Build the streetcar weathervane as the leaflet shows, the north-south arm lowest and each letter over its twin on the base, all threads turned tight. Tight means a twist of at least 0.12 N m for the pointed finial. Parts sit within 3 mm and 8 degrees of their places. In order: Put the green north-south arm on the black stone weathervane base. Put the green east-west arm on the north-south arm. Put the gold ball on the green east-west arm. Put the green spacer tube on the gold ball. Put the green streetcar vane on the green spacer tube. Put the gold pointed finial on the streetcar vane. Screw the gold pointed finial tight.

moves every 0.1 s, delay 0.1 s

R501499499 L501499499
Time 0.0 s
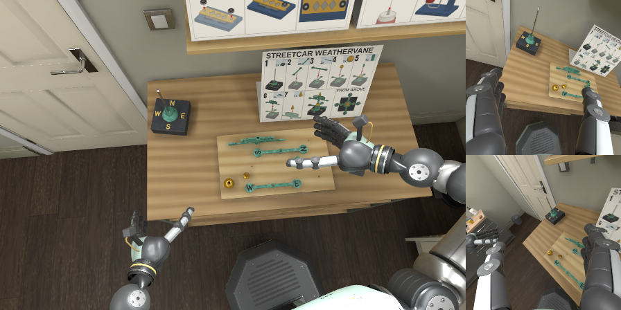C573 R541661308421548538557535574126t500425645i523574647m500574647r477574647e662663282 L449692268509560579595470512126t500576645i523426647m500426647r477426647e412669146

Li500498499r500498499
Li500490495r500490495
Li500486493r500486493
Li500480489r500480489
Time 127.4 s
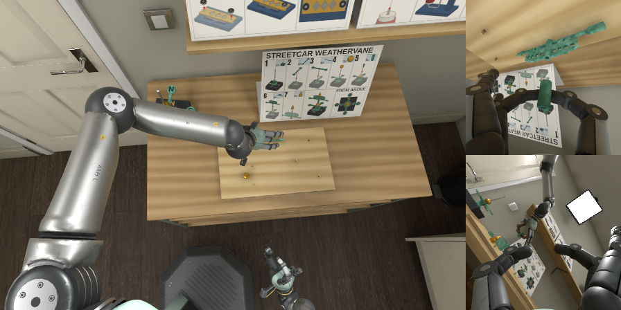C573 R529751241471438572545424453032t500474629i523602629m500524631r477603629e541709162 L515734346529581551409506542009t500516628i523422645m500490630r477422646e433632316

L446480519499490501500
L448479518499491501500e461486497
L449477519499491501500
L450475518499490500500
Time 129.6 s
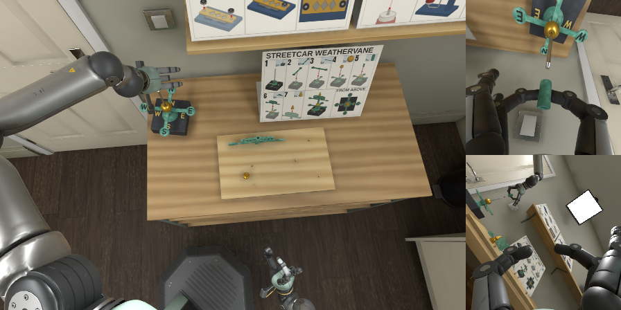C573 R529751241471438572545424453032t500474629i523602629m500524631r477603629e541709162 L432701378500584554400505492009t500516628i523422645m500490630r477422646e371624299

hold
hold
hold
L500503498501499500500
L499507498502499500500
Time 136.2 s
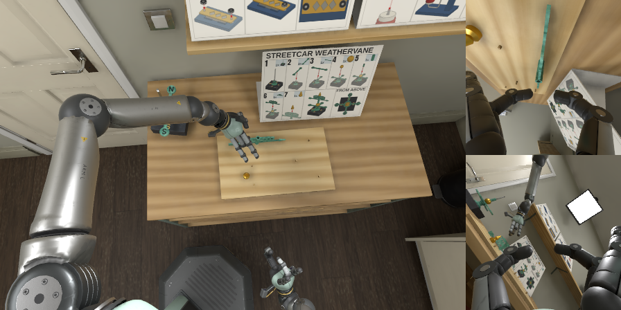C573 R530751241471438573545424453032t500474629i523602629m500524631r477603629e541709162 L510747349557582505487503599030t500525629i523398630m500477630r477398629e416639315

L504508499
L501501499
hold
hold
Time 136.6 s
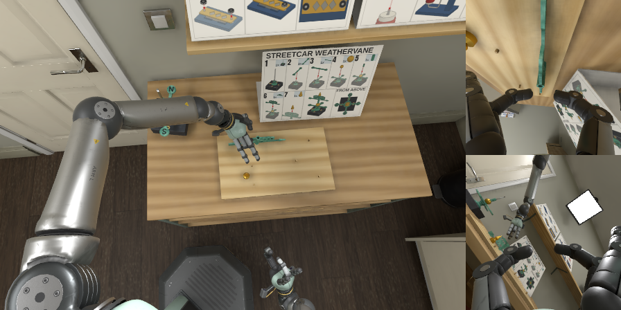C573 R529751241471438573545424453032t500474629i523602629m500524631r477603629e541709162 L513751348557582500496503600030t500525629i523398630m500477630r477398629e422642315

L501507496500498500500t500497500m500503500
L504516493500497500500t500498499m500504499
L506521493500497500500t500499500m500501500
L507520497500497500500m500501500
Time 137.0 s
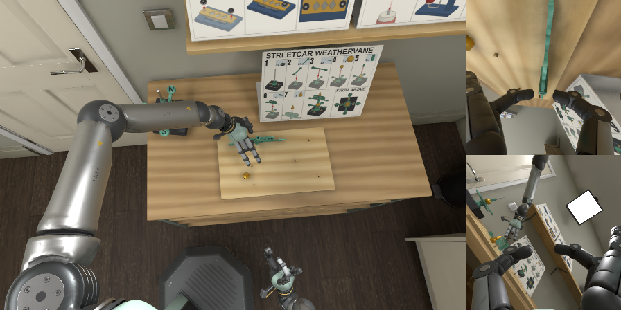C573 R529751241471438572545424453032t500474629i523602629m500524631r477603629e541709162 L515756347557582501493503600026t500523629i523398629m500479630r477398629e423644315

L505516498t500496498i500502501m500506497r500502501e515513497
L504510499t500499500i500500499m500501501r500500499e511507497
L501504499i500499499m500502500r500500499e506504498
Lt500500501m500498502r500498498e503502499
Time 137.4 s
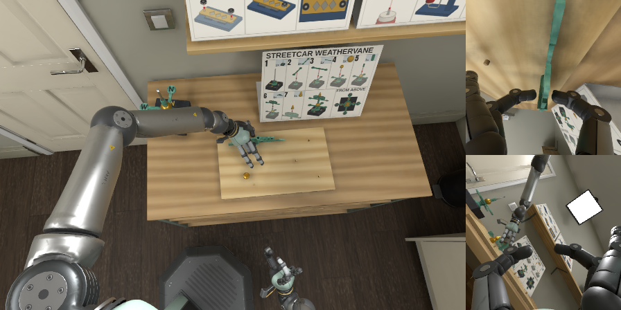C573 R529751241471438572545424453032t500474629i523602629m500524631r477603629e541709162 L517763346557582502491503600022t500522628i523399630m500482629r477399630e428649314

Lr500499500
hold
hold
Lr500501500
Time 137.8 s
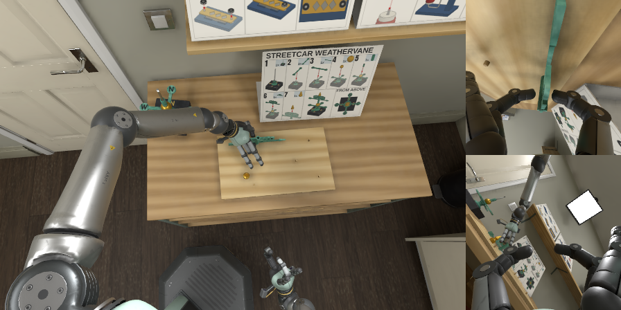C573 R529751241471438572545424453032t500474629i523602629m500524631r477603629e541709162 L517763346557582502491503600024t500522629i523397629m500481631r477397629e428650313

Lt500496500m500504500
Lt500495500m500505500
Lt500495500m500505500
Lt500496500m500505500
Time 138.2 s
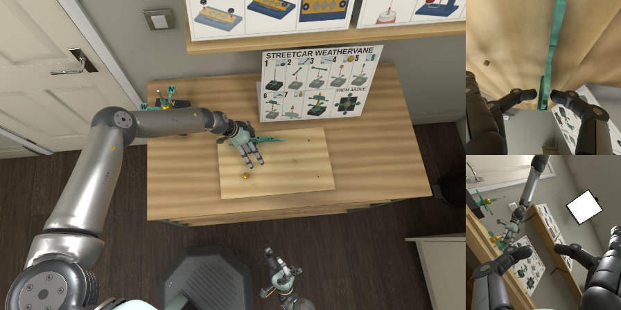C573 R529751241471438572545424453032t500474629i523602629m500524631r477603629e541709162 L517763346557582502491503600017t500519629i523397629m500484631r477401633e428650313

Lt500497500m500505500
Lt500497500m500505500
Lt500496500m500505500
Lt500496500m500505500
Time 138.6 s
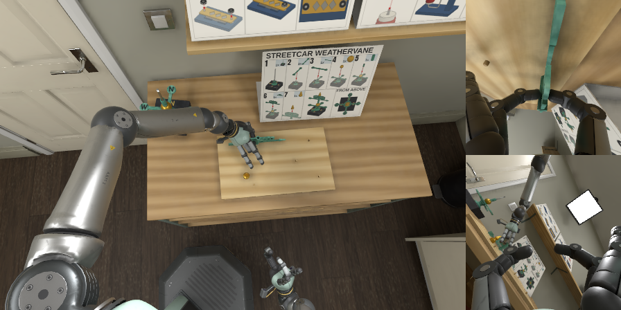C573 R529751241471438572545424453032t500474629i523602629m500524631r477603629e541709162 L517763346557582502491503600009t500515629i523397629m500489631r477402633e428650313

Lt500496499m500505500
Lt500495499m500505500
Lt500500499m500501499
Lt500495496i500503503m500509494r500497497
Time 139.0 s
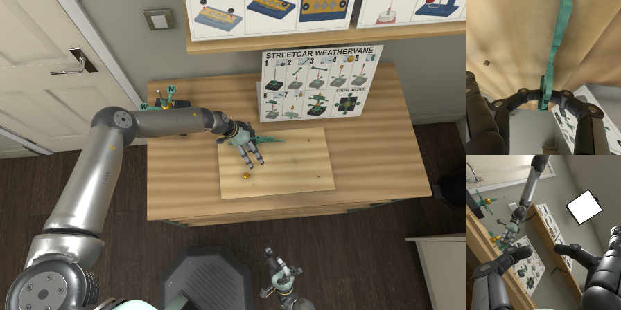C573 R529751241471438572545424453032t500474629i523602629m500524631r477603629e541709162 L517763346557582502491503600002t500512630i523397629m500493632r477402633e428650313

Lt500490492i500506505m500517486r500500499
Lt500485489i500506505m500522482r500503502
L500497499t500486490i500506505m500521483r500505503
L500494499t500489494i500506505m500518488r500504503
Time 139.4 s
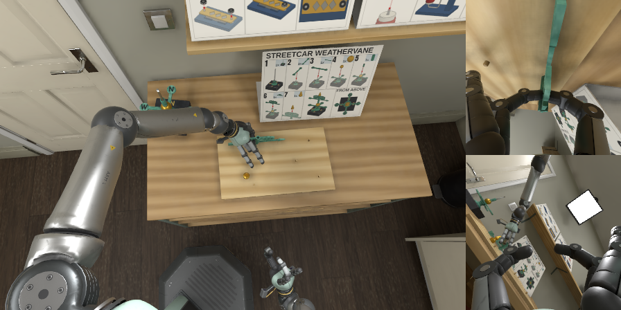C573 R529751241471438572545424453032t500474629i523602629m500524631r477603629e541709162 L517763346557582502491503600000t500511628i523402633m500494630r477405636e428650313

L500489499t500493496i500506505m500513492r500503502
L500483498t500494498i500507505m500511494
L499479498t500494497
L500476499t500493496m500513491
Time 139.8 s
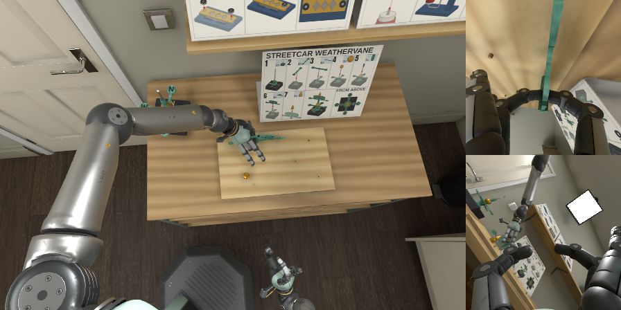C573 R529751241471438572545424453032t500474629i523602629m500524631r477603629e541709162 L517759346557582503491503600000t500511628i523408638m500494630r477413641e426647314

L500478499t500491494i500503502m500516489
L500482498t500490493i500503502m500518487
L499488498t500488492m500520485
Lt500487491i500501500m500522483
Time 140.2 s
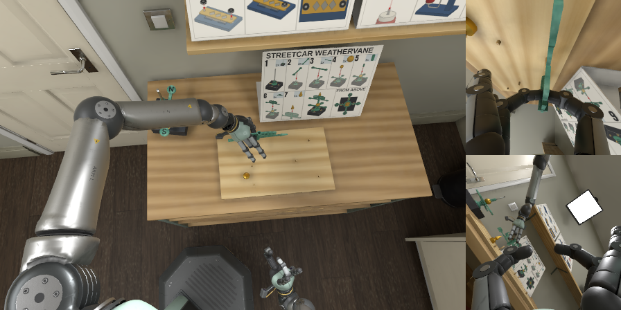C573 R529751241471438572545424453032t500474629i523602629m500524631r477603629e541709162 L517750346557582503491503600000t500511628i523413641m500494630r477414642e423641315

Lt500486491m500522482
hold
Li500503502
L498492498i500505503m500523482
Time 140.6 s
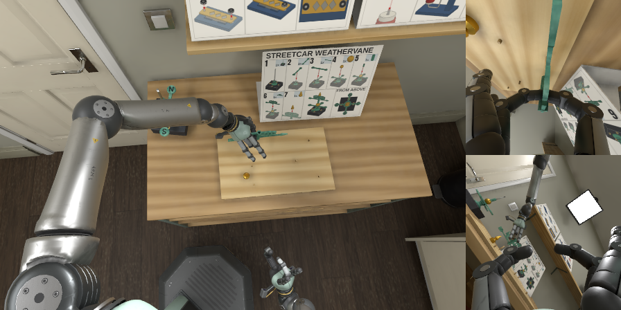C573 R529751241471438572545424453032t500474629i523602629m500524631r477603629e541709162 L517749346557582502491503600000t500511628i523414641m500494630r477414642e422641315

L493480498
L480471499499500500500i500502501e478480501
L462469499499499501500e463480499
L449470500499498501500e450484494
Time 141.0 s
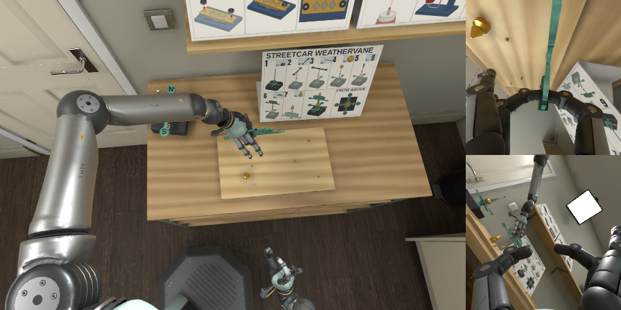C573 R530751241471438572545424453032t500474629i523602629m500524631r477603629e541709162 L513742346557582502491504600000t500511628i523418644m500494630r477414642e416636316

L444475500499498501500e448488489
L443476503499498501500e450490486
L445476506500499502500e455491484
L447473509e459490482
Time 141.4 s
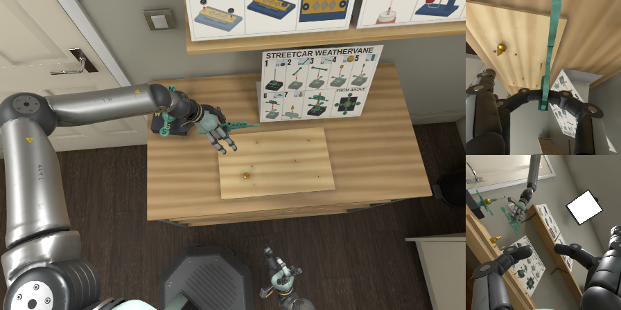C573 R529751241471438572544424453032t500474629i523602629m500524631r477603629e541709162 L489731348555583503488505599000t500511628i523418644m500494630r477414642e393629311

L449469511501501501500
L450467512501502501500
L451466512501504501500
L451464514501506500500
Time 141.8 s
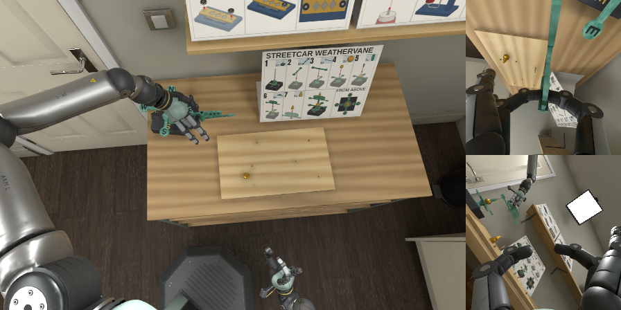C573 R529751241471438572545424453032t500474629i523602629m500524631r477603629e541709163 L464717353554584503489503599000t500511628i523418644m500494630r477414642e375626302

L452463514501507500500
L452464514500508500500
L451466515500509501500
L455471517500509501500
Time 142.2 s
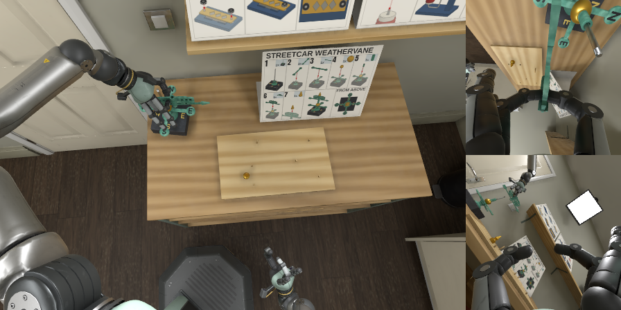C573 R529751241471438572545424453032t500474629i523602629m500524631r477603629e541709163 L442701360555584498500503600000t500511628i523418644m500494630r477414642e366627296

L463480519499508500500
L475491518499506500500
L487501515500504501500
L496505510
